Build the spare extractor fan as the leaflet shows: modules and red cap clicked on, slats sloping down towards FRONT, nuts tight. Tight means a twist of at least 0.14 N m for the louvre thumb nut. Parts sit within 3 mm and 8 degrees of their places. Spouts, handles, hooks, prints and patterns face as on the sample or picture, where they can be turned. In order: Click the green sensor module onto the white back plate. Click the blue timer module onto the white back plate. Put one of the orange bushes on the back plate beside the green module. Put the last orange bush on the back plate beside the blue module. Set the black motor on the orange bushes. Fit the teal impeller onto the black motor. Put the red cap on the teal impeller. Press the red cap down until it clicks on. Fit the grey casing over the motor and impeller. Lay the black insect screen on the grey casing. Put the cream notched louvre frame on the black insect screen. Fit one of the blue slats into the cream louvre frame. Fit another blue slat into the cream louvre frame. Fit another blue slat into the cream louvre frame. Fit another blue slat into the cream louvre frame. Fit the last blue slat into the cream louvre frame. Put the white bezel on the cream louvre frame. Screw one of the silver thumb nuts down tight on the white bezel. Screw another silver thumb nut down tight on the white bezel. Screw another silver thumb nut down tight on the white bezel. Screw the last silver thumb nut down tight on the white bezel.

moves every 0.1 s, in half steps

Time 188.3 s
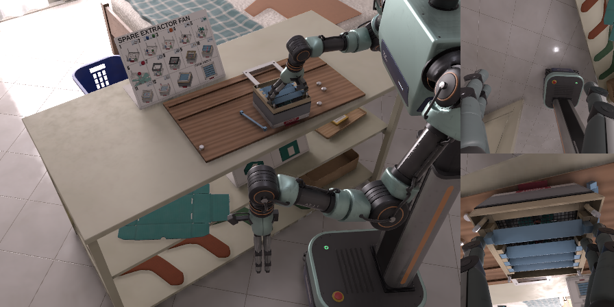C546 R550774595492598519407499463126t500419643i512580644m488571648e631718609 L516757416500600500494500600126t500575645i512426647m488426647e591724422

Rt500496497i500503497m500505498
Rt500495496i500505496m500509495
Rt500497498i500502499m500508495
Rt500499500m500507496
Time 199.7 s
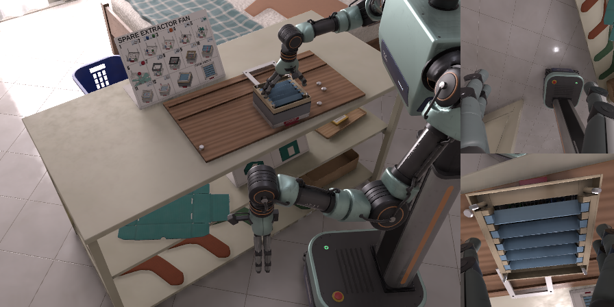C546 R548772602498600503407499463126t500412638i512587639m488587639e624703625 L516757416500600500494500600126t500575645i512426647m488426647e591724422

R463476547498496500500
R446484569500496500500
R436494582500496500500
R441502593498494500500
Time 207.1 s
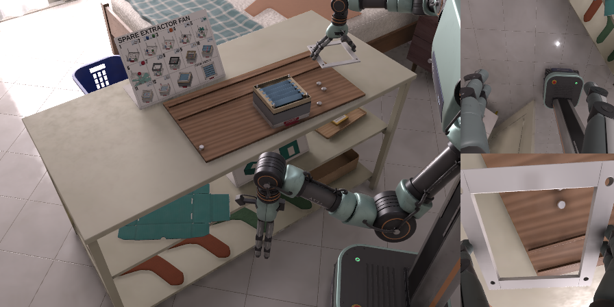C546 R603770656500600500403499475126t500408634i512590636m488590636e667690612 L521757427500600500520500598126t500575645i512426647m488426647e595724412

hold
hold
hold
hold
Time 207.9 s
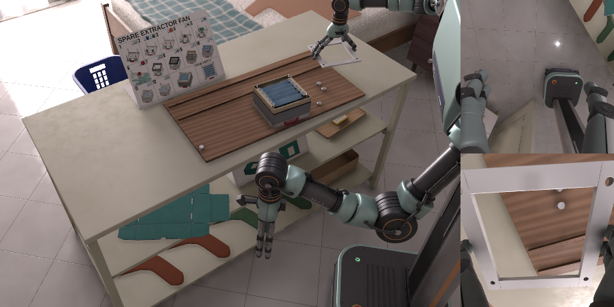C546 R603768655499600500403499475126t500408634i512590636m488590636e668689612 L522757427500600500520500598126t500575645i512426647m488426647e596724412

R478474474500498500500
R458476460500494500500
R438486444500494500500
R425494431500492500500
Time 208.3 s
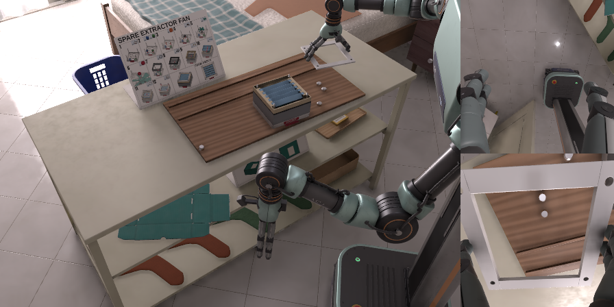C546 R593765646500600500404499471126t500408634i512590636m488590636e665693611 L522757426500600500520500598126t500575645i512426647m488426647e596724412

R418500424500492500500
R417502422500492500500
R417504420500492500500
R415506421500490500500
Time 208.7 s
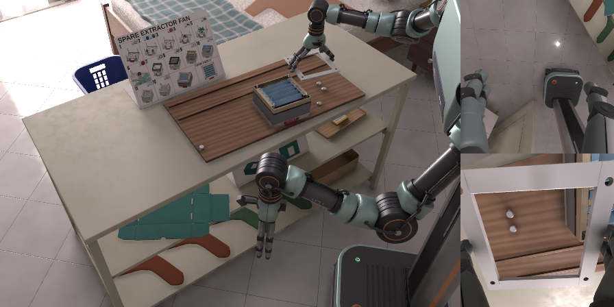C546 R575766630500600499406500465126t500408634i512590636m488590636e651707601 L522757426500600500520500598126t500575645i512426647m488426647e596724412

R415508423500490500500
R415508423500492502500
R418508424500492502500
R425510429502492500500
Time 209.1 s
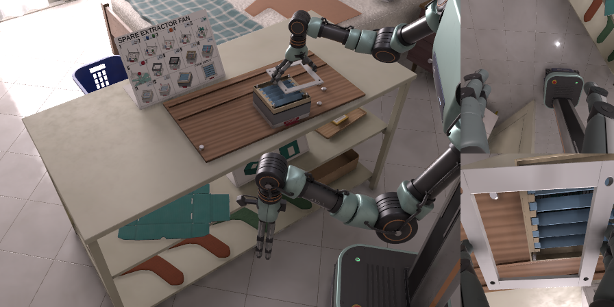C546 R556769614500600499409499459126t500408634i512590636m488590636e633716587 L522757426500600500520500598126t500575645i512426647m488426647e596724412

R438510440502494500500i500493504m500491505
R450512452500494502500
R466514469
R484512481500498500500
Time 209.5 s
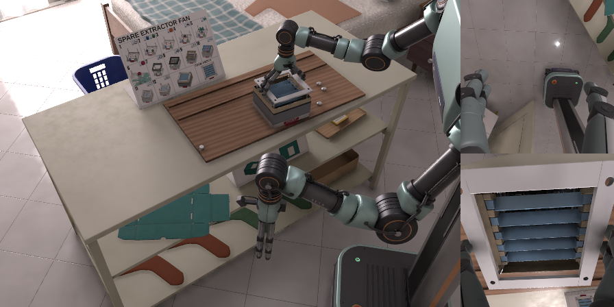C546 R546772604500600500410500456126t500408634i512590636m488590636e622717577 L522757426500600500520500598126t500575645i512426647m488426647e596724412

R494506493
R500500498
hold
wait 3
R504498501
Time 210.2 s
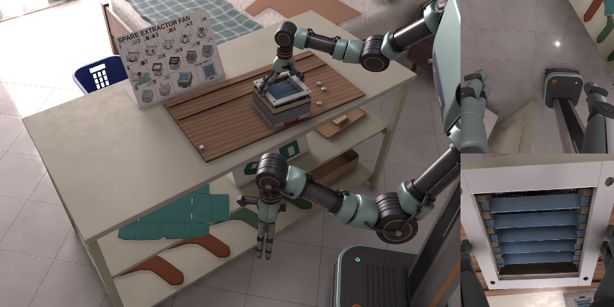C546 R546773604500600500410500456126t500408634i512590636m488590636e621717576 L522757426500600500520500598126t500575645i512426647m488426647e596724412

hold
hold
hold
R502498500
R502500500
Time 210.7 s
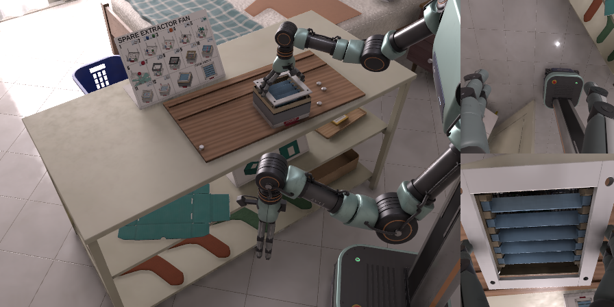C546 R546773604500600500410500456126t500408634i512590636m488590636e621717576 L522757426500600500520500598126t500575645i512426647m488426647e596724412

R502504500
R502508498
R503508497
R504508499
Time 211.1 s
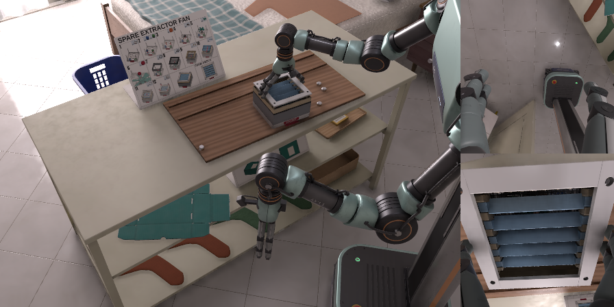C546 R546775604500600500410500456126t500408634i512590636m488590636e621717576 L522757426500600500520500598126t500575645i512426647m488426647e596724412

R502510500
R502510500
R502508500
R502506500
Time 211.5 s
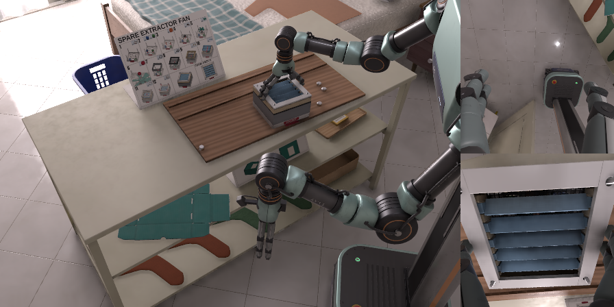C546 R546777604500600500410500456126t500408634i512590636m488590636e621717575 L522757426500600500520500598126t500575645i512426647m488426647e596724412

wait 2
Rt500506503i500496502m500494503
Rt500502501i500499501m500498501
Rt500499499i500501499m500501499
Rt500498498i500502498m500502498
Rt500497498i500504498m500504498
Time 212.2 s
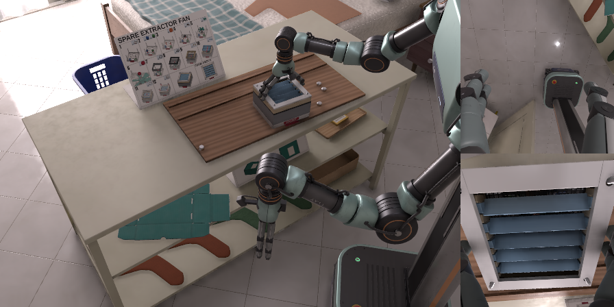C546 R546778604500600500410500456126t500406632i512592635m488592635e621717575 L522757426500600500520500598126t500575645i512426647m488426647e596724412

Rt500496496i500506496m500506497
Rt500497497i500505497
hold
R502496498
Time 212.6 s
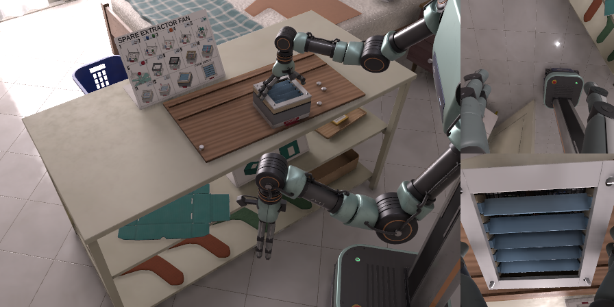C546 R546778604500600500410500456126t500403629i512596632m488597632e621717575 L522757426500600500520500598126t500575645i512426647m488426647e596724412

R502490498t500499500
R504482499
R504470499
R502462500
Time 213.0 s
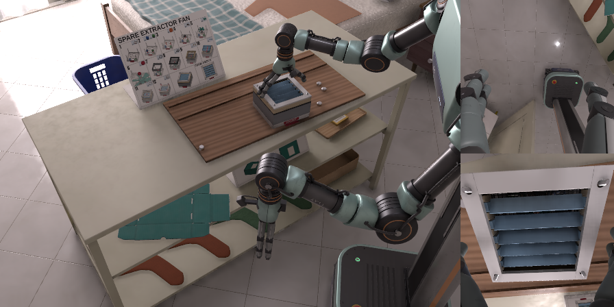C546 R546773604500600500410500456126t500402629i512596632m488597632e621717576 L522757426500600500520500598126t500575645i512426647m488426647e596724412

R502468500
R502478500
hold
hold
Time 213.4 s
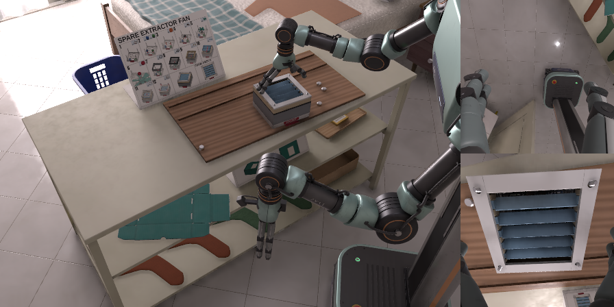C546 R546770604500600500410500456126t500402629i512596632m488597632e621716577 L522757426500600500520500598126t500575645i512426647m488426647e596724412

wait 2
Rt500502501i500499501m500498501
Rt500507506i500494505m500493505
Rt500515512i500485511m500485511
Rt500519514i500480513m500480513
Rt500517511i500482510m500482510
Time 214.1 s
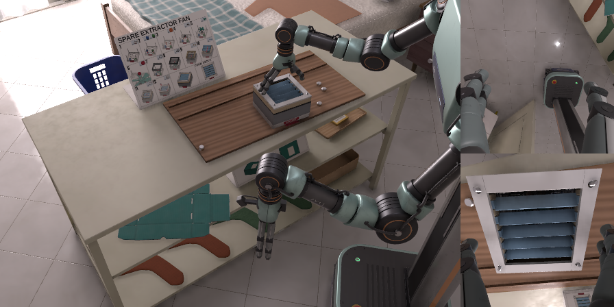C546 R546770604500600500410500456126t500411637i512588639m488589638e621716577 L522757426500600500520500598126t500575645i512426647m488426647e596724412

hold
Ri500495502
hold
Rt500501500i500498500m500498500
